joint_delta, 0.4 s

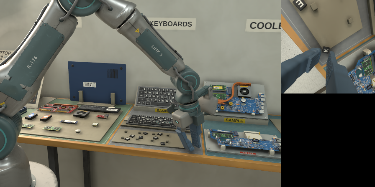R joints 36 29 104 9 31 65, 529 -337 24, 27 -9 -96, 91 -30 28, 18. Torso joints 27. Base. Camera -217 -658 427, 77 58 -27, 60 -80 2

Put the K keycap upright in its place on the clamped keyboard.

R499509494499498504500 B500500500
